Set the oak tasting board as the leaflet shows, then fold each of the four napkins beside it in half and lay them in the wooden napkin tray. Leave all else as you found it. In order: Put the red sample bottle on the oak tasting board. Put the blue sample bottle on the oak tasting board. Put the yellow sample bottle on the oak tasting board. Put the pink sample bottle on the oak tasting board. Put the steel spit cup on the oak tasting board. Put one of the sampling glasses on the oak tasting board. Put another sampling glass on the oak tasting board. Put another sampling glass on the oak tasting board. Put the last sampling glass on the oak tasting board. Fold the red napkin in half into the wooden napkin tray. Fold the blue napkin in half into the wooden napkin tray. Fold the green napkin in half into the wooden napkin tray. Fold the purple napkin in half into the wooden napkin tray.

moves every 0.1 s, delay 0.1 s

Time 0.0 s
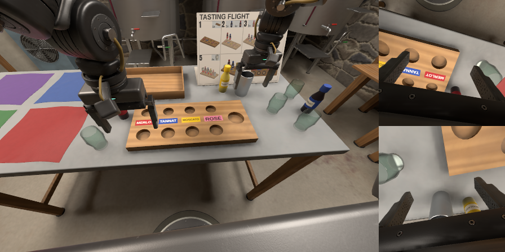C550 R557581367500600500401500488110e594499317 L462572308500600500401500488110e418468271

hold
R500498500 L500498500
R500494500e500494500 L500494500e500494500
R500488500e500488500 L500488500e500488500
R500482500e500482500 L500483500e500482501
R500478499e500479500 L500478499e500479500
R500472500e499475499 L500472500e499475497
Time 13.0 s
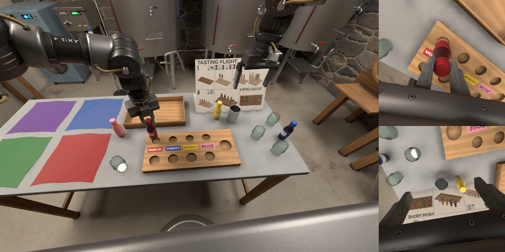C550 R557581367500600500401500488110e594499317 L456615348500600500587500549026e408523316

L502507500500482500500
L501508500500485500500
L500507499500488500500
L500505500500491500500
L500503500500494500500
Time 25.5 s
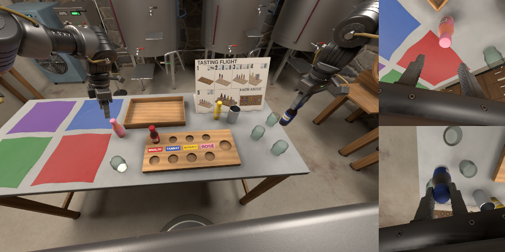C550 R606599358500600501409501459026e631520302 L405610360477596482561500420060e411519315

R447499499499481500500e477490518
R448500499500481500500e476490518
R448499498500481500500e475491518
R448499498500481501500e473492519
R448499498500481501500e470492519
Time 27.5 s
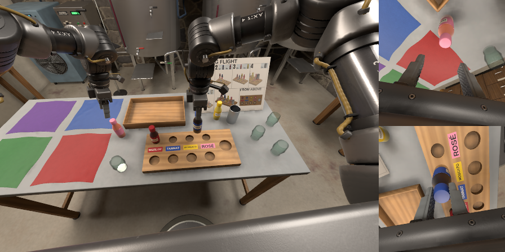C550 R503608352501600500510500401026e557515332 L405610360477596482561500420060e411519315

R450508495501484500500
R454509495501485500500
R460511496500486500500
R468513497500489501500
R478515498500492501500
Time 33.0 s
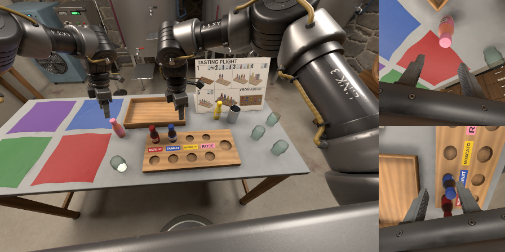C550 R490609358500600500535500406050e541519331 L405610360477596482561500420060e411519315

R540502529500503500500e527501505
R541502529500504500500e525501504
R541502529500504500500
R541502529500504500500
R540502528500503500500
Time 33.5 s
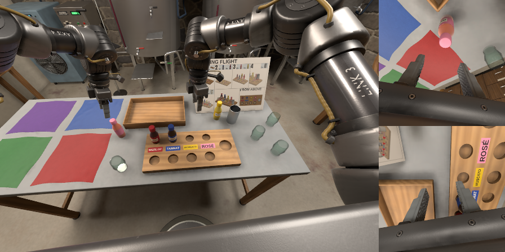C550 R509610372500600500529500404050e553519333 L405610360477596482561500420060e411519315

R540502529501503500500
R540502529501503500500e515511505
R540503528500503500500e513513505
R537503526500503500500
R532502523500503499500
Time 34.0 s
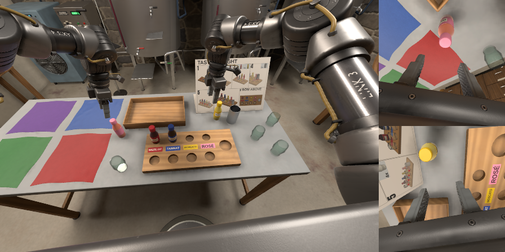C550 R530611387500600500524500403050e562524335 L405610360477596482561500420060e411519315

R526501519
R518500513501501500500
R511500508501501500500
R506500503
R502500501
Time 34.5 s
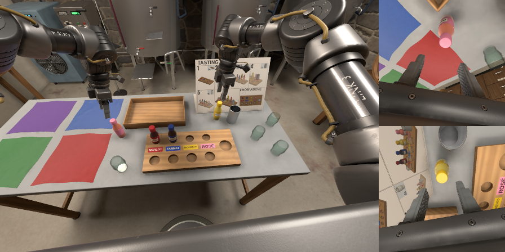C550 R539612393500600500521500402050e563527336 L405610360477596482561500420060e411519315

hold
hold
hold
hold
hold
R500501500
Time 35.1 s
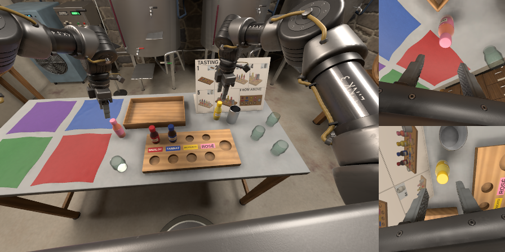C550 R539612393500600500521500402050e563527336 L405610360477596482561500420060e411519315

hold
hold
hold
R501501500
R501504499500500500495
R501509499
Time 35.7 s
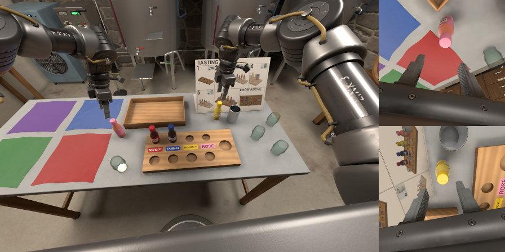C550 R539613394500600500521500402050e563527336 L405610360477596482561500420060e411519315

R500513499
R500518500
R499521500e501519504
R500523500e503521504
R500522499e501521504
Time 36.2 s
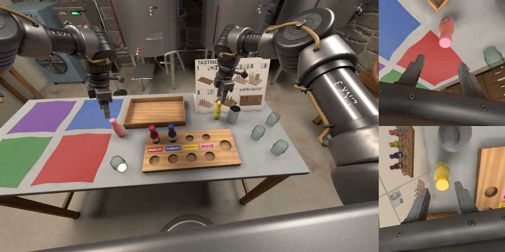C550 R539620393500600500521500402045e563532337 L405610360477596482561500420060e411519315

R501519499500501500500e500516503
R500517499e500513502
R500511500e500508501
R500507499e501503500
R499502500
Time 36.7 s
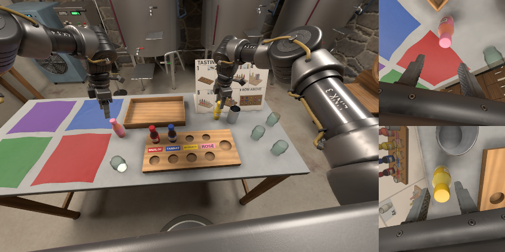C550 R539628393500600500520500402045e564539339 L405610360477596482561500420060e411519315

R500501500
hold
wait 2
R500500500500500500492
hold
hold
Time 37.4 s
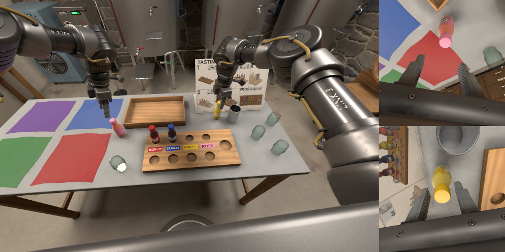C550 R539629393500600500520500402045e564539339 L405610360477596482561500420060e411519315

R500499499500500500492
hold
R500499500500500500492
R500500500
R500500500500500500492
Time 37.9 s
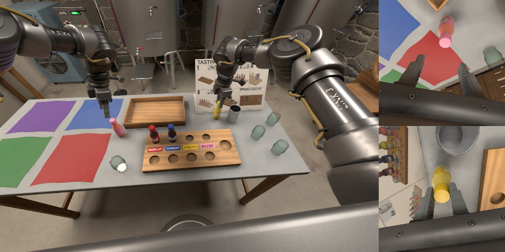C550 R539628393500600500520500402027e564539339 L405610360477596482561500420060e411519315

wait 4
R500498500
R500495500
R500489500
R500483499
R499478498
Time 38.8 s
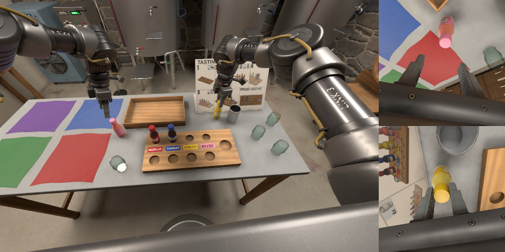C550 R539627393500600500520500402026e564538338 L405610360477596482561500420060e411519315

R497474497
R493475493
R488479487500501501500
R481486480499502500500
R475490474499503500500
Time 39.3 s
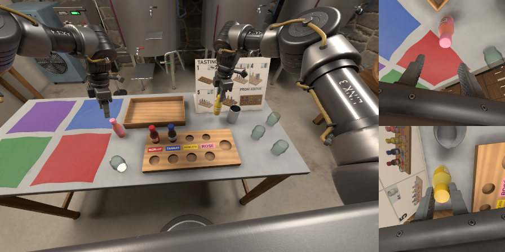C550 R537616390500600500520500402026e565531337 L405610360477596482561500420060e411519315

R469495468500503500500
R467498465500504500500
R465499463500504500500e497491498
R465500463499504500500e490488497
R465499463500504501500e488490498
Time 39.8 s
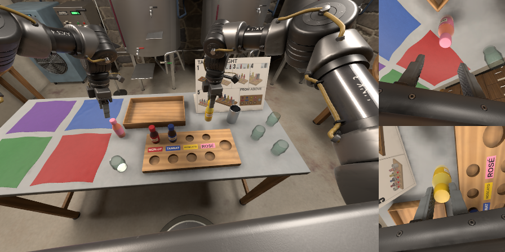C550 R522614375500600500514500401026e566527336 L405610360477596482561500420060e411519315

R465500463499504500500
R466500465500504500500
R469502467499503500500
R475504473500503501500
R480506478
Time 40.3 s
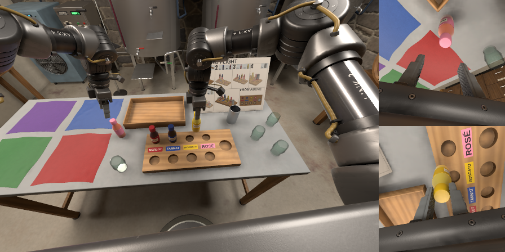C550 R506615358500600500508500400026e559525336 L405610360477596482561500420060e411519315

R487508486500501500500
R492508492
R496508496
R499505498
R500502500
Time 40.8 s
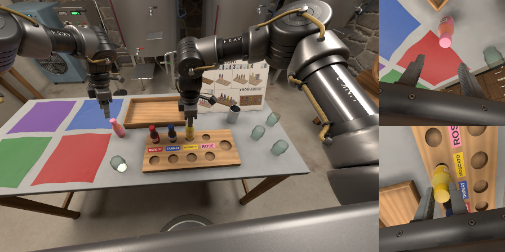C550 R499618351500600500506500400026e555528336 L405610360477596482561500420060e411519315

R501500500
R501500500500501500500
hold
R500499500
R500500500
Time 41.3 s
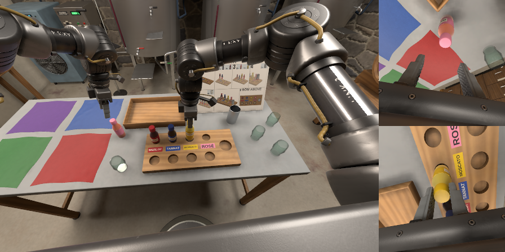C550 R499619351500600500505500400026e555529336 L405610360477596482561500420060e411519315

R500502500
R500504499
R500505499
R500505499
R500505500
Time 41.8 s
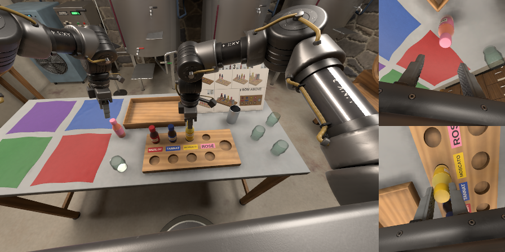C550 R499621351500600500505500400026e555530337 L405610360477596482561500420060e411519315

R500505500
R500505500
R500505500
R500505500
R500505500
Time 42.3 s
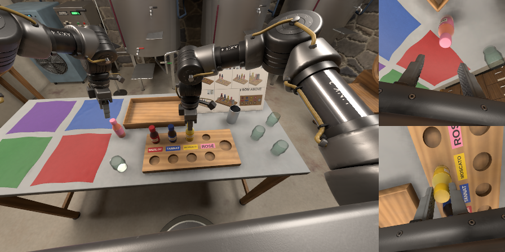C550 R499624351500600500505500400026e554532337 L405610360477596482561500420060e411519315

R500505499
R500505499
R500505499
R500503500
R500499500
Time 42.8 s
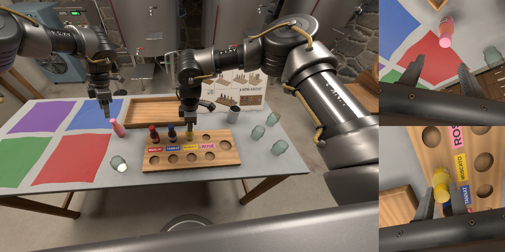C550 R499626351500600500505500400026e554534337 L405610360477596482561500420060e411519315

hold
hold
hold
hold
hold
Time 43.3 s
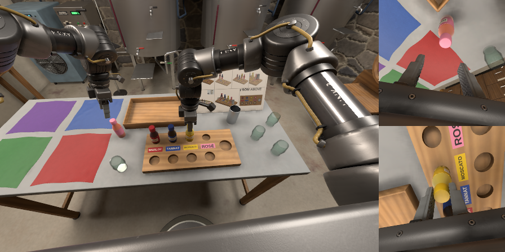C550 R499626351500600500505500400026e554534337 L405610360477596482561500420060e411519315

R500500500500500500524
hold
hold
hold
hold
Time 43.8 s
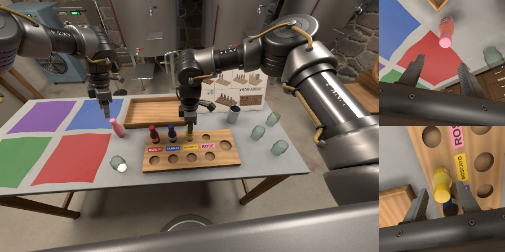C550 R499626351500600500505500400050e554534337 L405610360477596482561500420060e411519315

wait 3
R500497499
R500493499
R500486500
R501481500
R501475501e501475494
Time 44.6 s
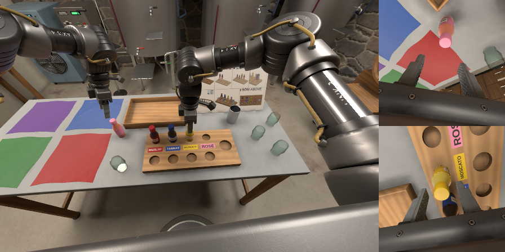C550 R499622351500600500505500400050e555531337 L405610360477596482561500420060e411519315

R504471502500500500535e502470492
R509472505e507473493
R516478508500501500500e514484496
R525486514500502500500e520491498
R532494519500503500500e524496499
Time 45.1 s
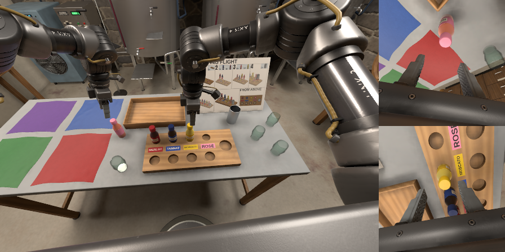C550 R503610354500600500504500400071e560521334 L405610360477596482561500420060e411519315

R539499523500504500500e527500500
R542503525500504500500e529502500
R544504525500504500500
R545504526500504500500
R545505526500504500500
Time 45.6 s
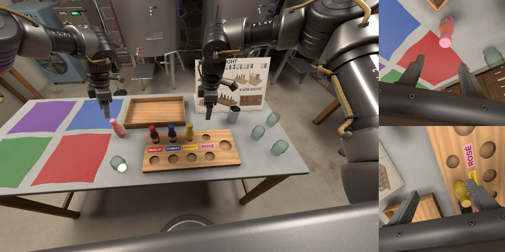C550 R523611365500600500498500400085e574522334 L405610360477596482561500420060e411519315

R544505526500504500500
R544505526500504500500
R543504526500504499500
R543504526501504499500e513503498
R541504524501504500500e511502498
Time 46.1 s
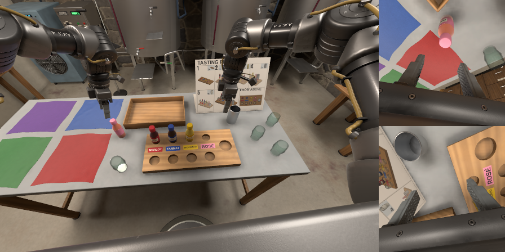C550 R542613377500600499492499400085e582524333 L405610360477596482561500420060e411519315

R537504521500503500500
R530503517500503500500
R520502512
R513501507
R506500503
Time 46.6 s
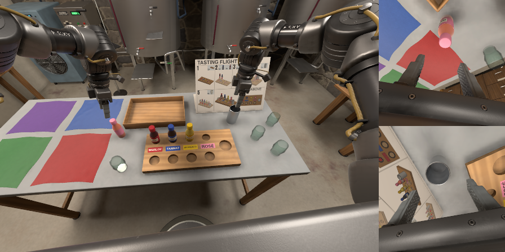C550 R559614387499600500487499401085e585526333 L405610360477596482561500420060e411519315

R502500501
hold
hold
L500502500
L500504500500500500492
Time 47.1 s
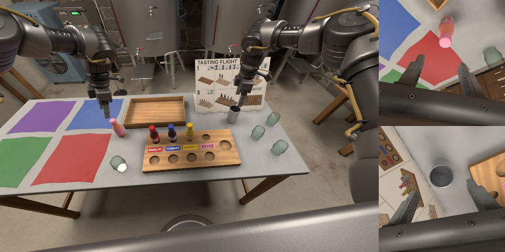C550 R560615387500600500487500401085e585526333 L405610360477596482561500420060e411519315

R500499500500501500500 L500507500
L501510500
L501515500500500500493
L501518501
L501521501
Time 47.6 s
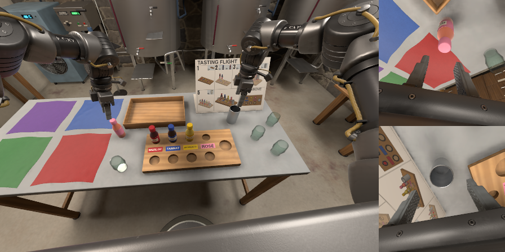C550 R560614388500600500486500401085e585526333 L406615360477596482561500420045e411522316

L501522501
L501521500
L501520500e495518503
L500517500e495518503
L500514500
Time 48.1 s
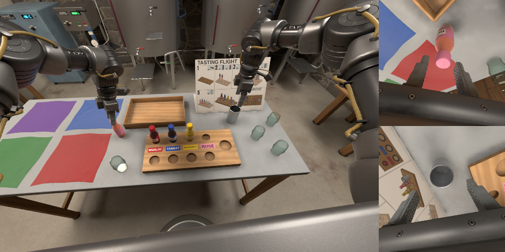C550 R560614388500600500486500401085e585526333 L406625360477596482561500420045e410529318

L500509500500501500500
L501506500
hold
hold
hold
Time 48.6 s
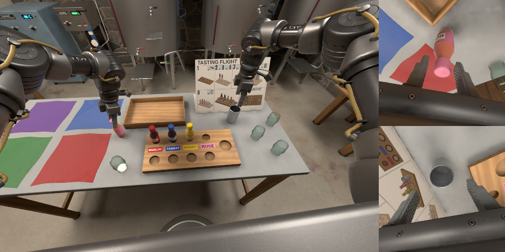C550 R560614388500600500486500401085e585526333 L406629360476596482560500420045e410534319

L500500500500500500492
hold
hold
L500500500500500500492
hold
L500500500500500500492
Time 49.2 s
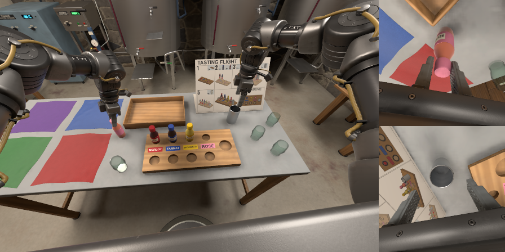C550 R560614388500600500486500401085e585526333 L406629360476596482560500420029e410534319

hold
hold
hold
L500499500500500500492
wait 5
L500499499
hold
hold
hold
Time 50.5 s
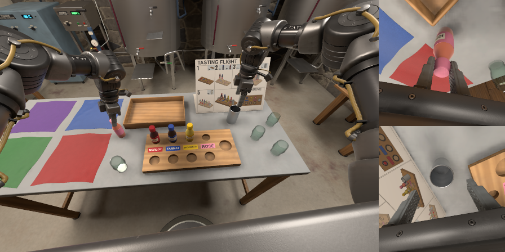C550 R560614387500600500486500401085e585526333 L406629360477596482560500420026e410534319

L500496500500499500500
L500493500500497500500
L500487500501495500500
L501482499500493500500
L501475499500490500500
L502472499500487500500
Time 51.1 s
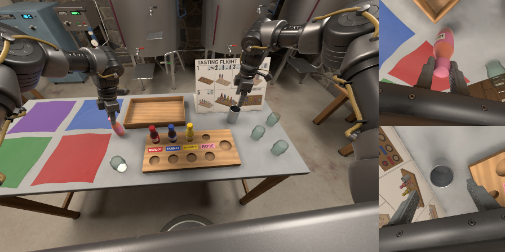C550 R560614387500600500486500401085e585526333 L406625360478596481565500424026e410531318

L505472499500486500500
L508476499500485500500e510487499
L513481500500484500500e513490500
L517487501500483500500e515495502
L523492502500483500500e517499503
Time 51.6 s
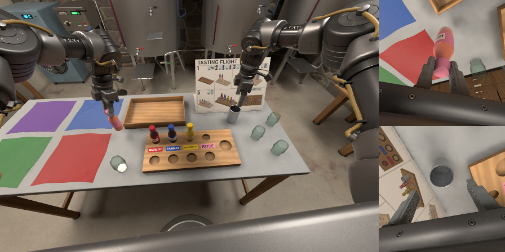C550 R560614387500600500486500401085e585526333 L409613360483596476581500441026e413525318

L526496501500482500500e518501504
L528498501500481500500e517501503
L528499501500481500500e517501503
L529498502500481500500e516500502
L529499502500481500500e514501502
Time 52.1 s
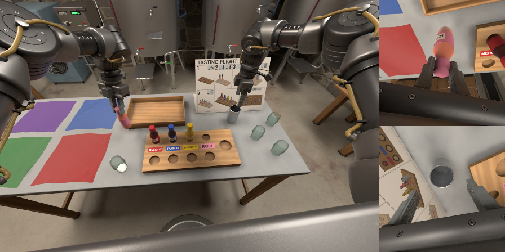C550 R560614387500600500486500401085e585526333 L422611361491596472595500469026e421525319

L528498502500481500500e512503502
L528499502500482500500e511504502
L529499503500482500500e510503501
L529499502500482500500e507499500
L529499502500481499500e507500501
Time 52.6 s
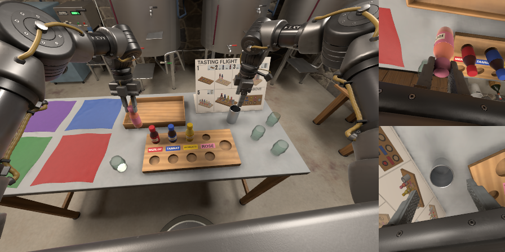C550 R560614387500600500486500401085e585526333 L437610362501596471600500503026e429527320

L528498502500481499500e504502501
L528498503500481500500e505504501
L528499503500481500500e504503501
L529499503500481500500e504503501
L529499502500481500500e501501500
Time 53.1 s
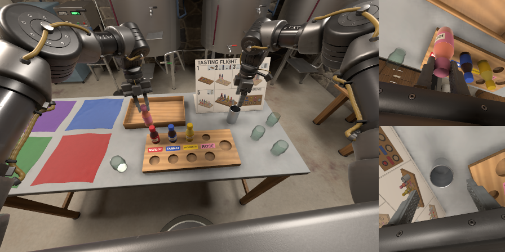C550 R560614387500600500486500401085e585526333 L450610363509596472595500532026e431528321

L529498502500481500500e501501500
L529499502500481500500e502504501
L530499503500481499500e503506502
L530500503500482499500e501504501
L530499503500482500500e501502500
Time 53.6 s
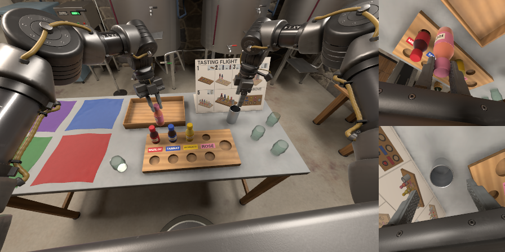C550 R560614388500600500486500401085e585526333 L464610365518596477580500560026e432529321

L530499502500482500500
L530499502500481500500
L530499502500481500500
L530499502500481500500
L529499503500481500500
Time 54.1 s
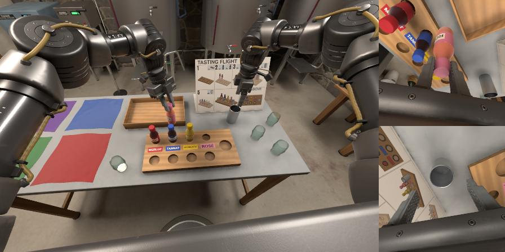C550 R560614387500600500486500401085e585526333 L480610366524596484554500584026e435532322

L529499503500481499500
L530499502500481499500
L529499501500482500500
L529500500500482500500
L528501497501482500500
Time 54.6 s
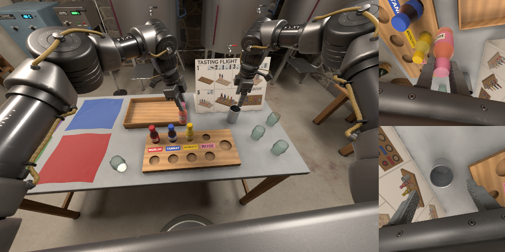C550 R560614387500600500486500401085e585526333 L495610368528596493525500597026e440536322

L528501493501481500500
L527501489500481500500
L527502485500481499500
L526503484500482499500e503501500
L526503483500482499500e506497499
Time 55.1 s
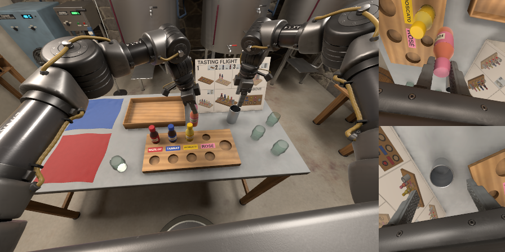C550 R560614387500600500486500401085e585526333 L507611364529596502496499600026e441539323

L525504483499482500500e511500499
L523505484500484500500
L519508486500487500500
L514512489500490500500
L509513492499493500500
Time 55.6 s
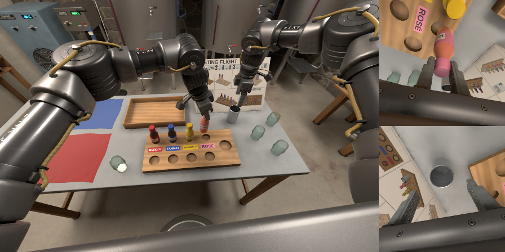C550 R560614388500600500486500401085e585526333 L519614357528596510469499595026e445541322

L505512495
L502509496
L500506497
hold
L499501500500499500500
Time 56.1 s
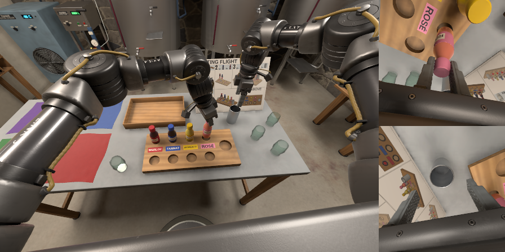C550 R560614387500600500486500401085e585526333 L521619354527596511463500593026e447545322

L500499500
hold
hold
L500500499
L500502499
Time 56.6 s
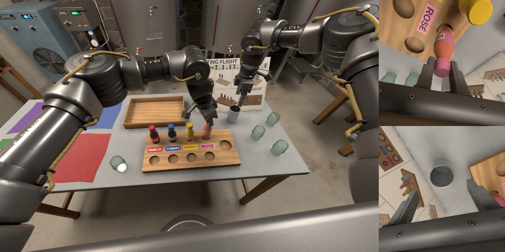C550 R560614387500600500486500401085e585526333 L521619354527596511462500593026e447545322

L500503499
L500504499
L500504499
L500505499
L500505499
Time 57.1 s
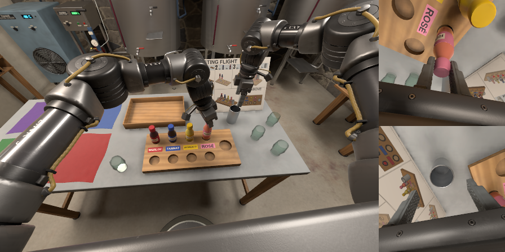C550 R560614387500600500486500401085e585526333 L521621353527596511462500593026e447547323

L500505499
L500504500
L500504500
L500505500
L500505499
